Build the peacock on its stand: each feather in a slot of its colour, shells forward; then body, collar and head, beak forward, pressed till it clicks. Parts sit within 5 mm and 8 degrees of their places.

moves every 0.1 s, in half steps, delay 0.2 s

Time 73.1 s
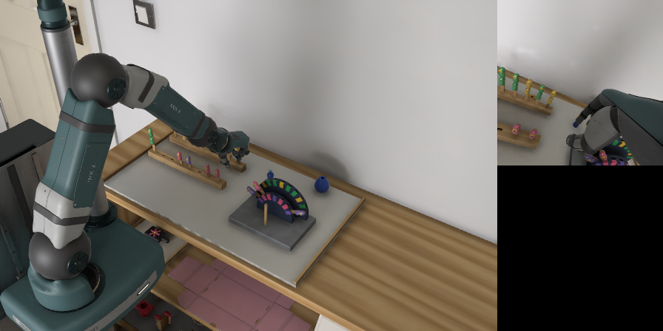C539 R489735551495597523579490561013t515527624i515567625m506544574e434627467

B434500504
B430500505
B428500504
B427500504
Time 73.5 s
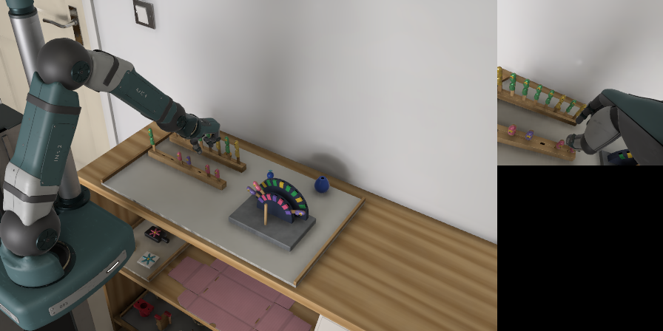C539 R468735567495597523578490561013t515527624i515567625m506544574e414627482

B427500505
B428500505
B432500504
B437500504
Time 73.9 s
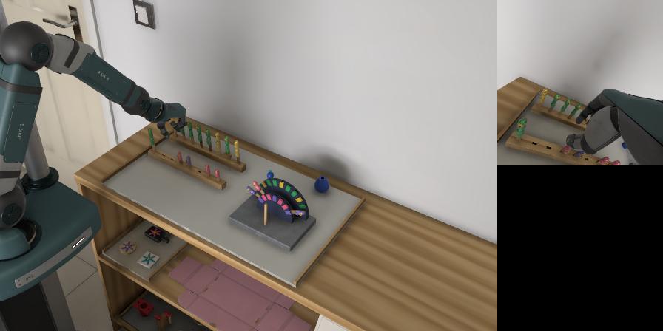C539 R443735587494597523578490562013t515527624i515567625m506544574e391627501

B442500504
B449500503
B456500502
B465500502
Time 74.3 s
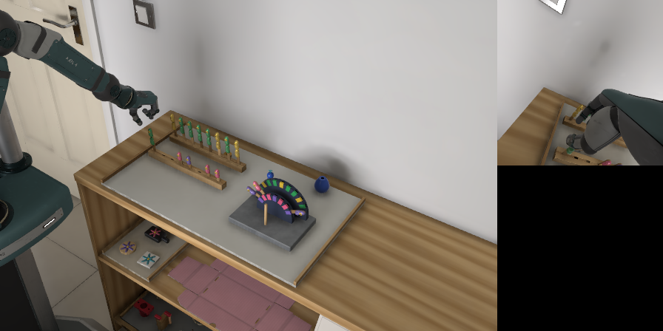C539 R421735603494597523577490563013t515527624i515567625m506544574e369627518

B474500502
B485500501
hold
hold
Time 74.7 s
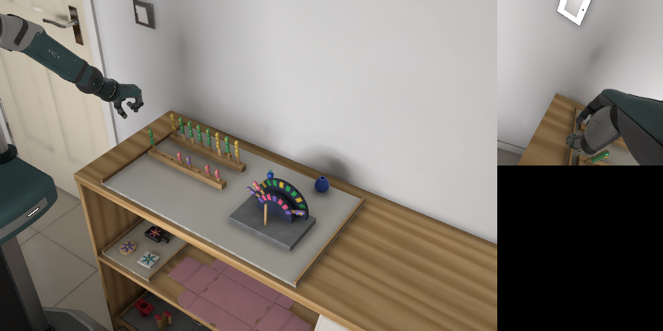C539 R410735612494597523577490563013t515527624i515567625m506544574e357627527

R503496497500500500500 B500500500
R513484490496496493500
R527470479491490486500
R553476461488490481500
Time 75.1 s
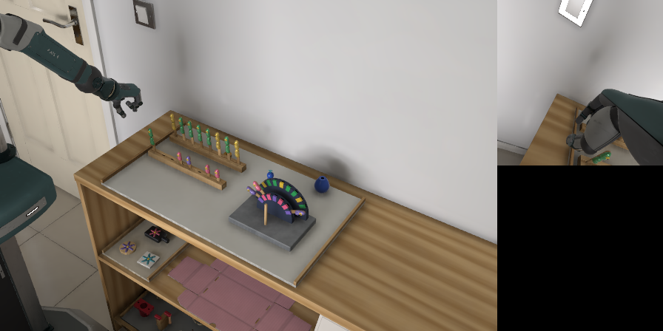C539 R410735612494597523576490564013t515527624i515567625m506544574e355626528

R573494446485492479500
R584512440485496479500
R587522437486496481500
R587526435485498484500
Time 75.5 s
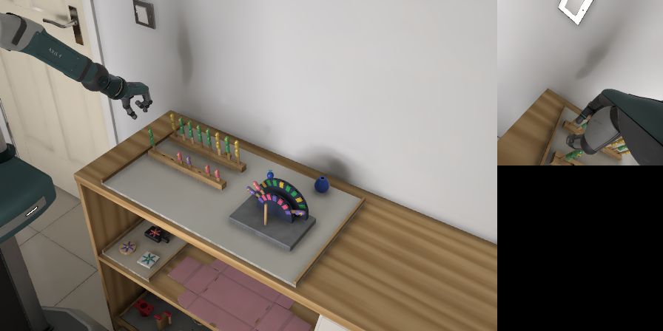C539 R421732603506599514570486570013t515527624i515567625m506544574e356625524

R587526435485498484500
R587526435485498484500
R589528435482496483500
R589528435483496484500
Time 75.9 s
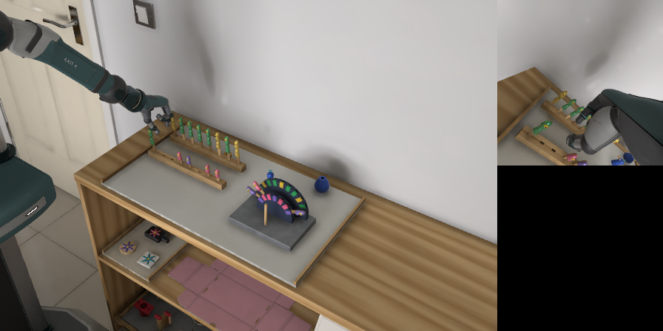C539 R439737591517598504567485572013t515527624i515567625m506544574e363628524

R589528435483496484500
R587526435483496484500
R587528435481496485500
R587528435481496487500
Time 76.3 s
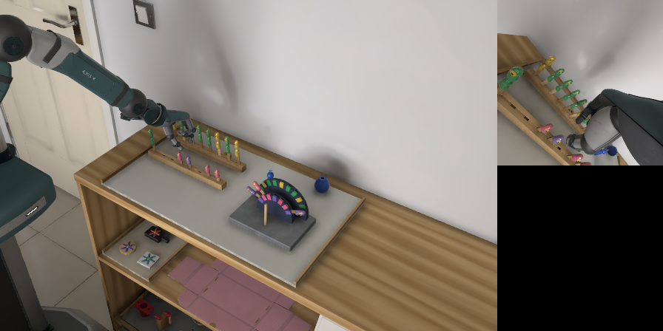C539 R457743577528596492564488576013t515527624i515567625m506544574e373632523

R583528436481496487500
R562534451486496490500
R539540469492498494500
R519536486
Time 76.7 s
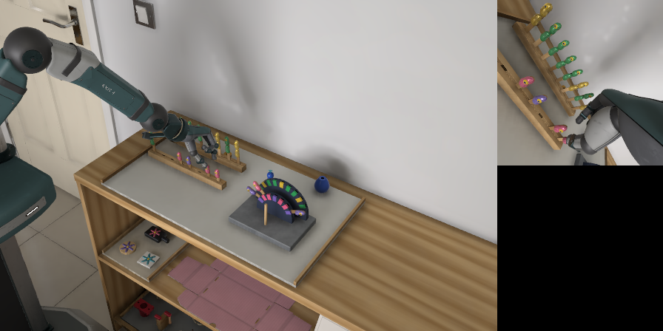C539 R474748565537591481560492579013t515527624i515567625m506544574e383639522

R508526493497500499500
R503512497
R499504498
hold
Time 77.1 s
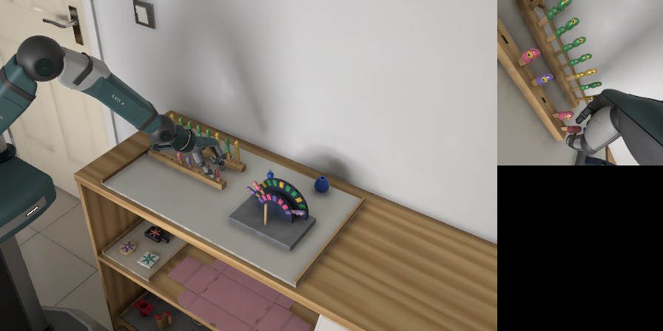C539 R478755562538590479560494580013t515527624i515567625m506544574e388644522

hold
R500500500
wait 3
R500498500
R502498499t500506500i500496500
hold
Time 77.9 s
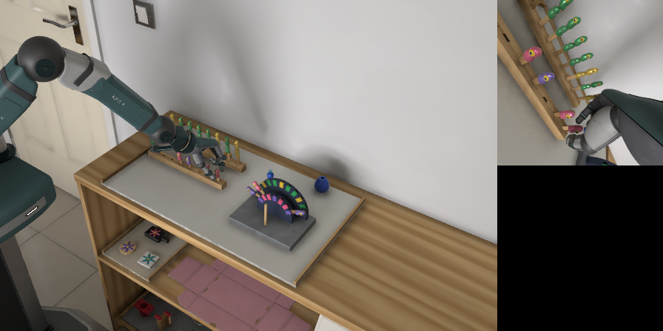C539 R478755562538590479560494580013t515527624i515567625m506544574e389644522

Ri500496500
Rt500505500i500495500
Rt500504500i500495500
Rt500504500i500495500
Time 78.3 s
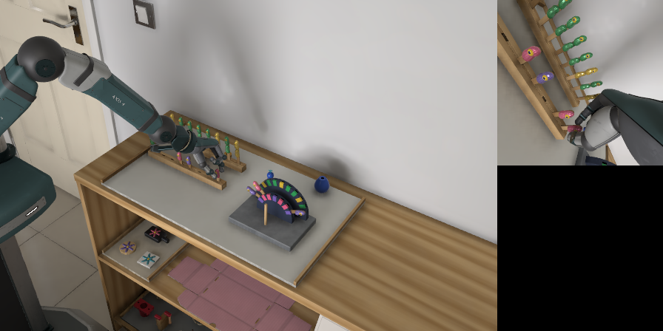C539 R479755562538590479560494580006t515532624i516563625m506544574e389644522

Rt500505500i501495500
Rt500501500i500498500
R500498500m500500499
R500492500i500499499
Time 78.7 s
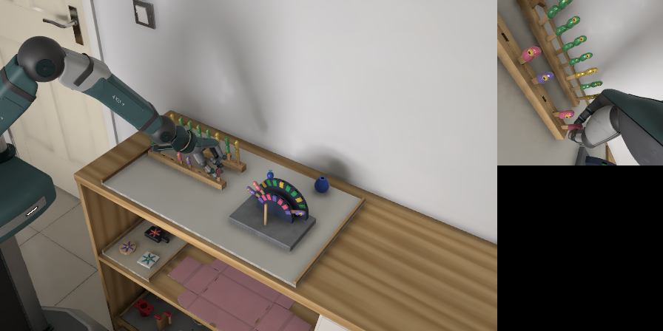C539 R478755562538590479560494580000t515536625i516559626m506544574e389644522

R500484500
R500480500m500500499
R500482500
R500488500
